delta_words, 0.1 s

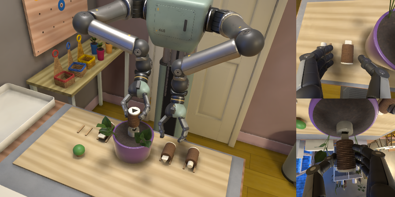R -14 690 828, -13 59 -80, 99 1 -16, 41, tips 0 -30 144, 23 25 146, 0 29 146, -23 27 146. L 152 792 817, -11 81 -57, -93 13 36, 65, tips 0 42 145, 23 -40 146, 0 -40 146, -23 -40 146. Base. Camera 901, 4 59 81, 100 -6 0

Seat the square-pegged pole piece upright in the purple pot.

R down 6 tipaway 0 close 15t500522493i500489497m500483496r500488497 L right 0 open 1t500500500i500500499m500500499r500500499 B500500500
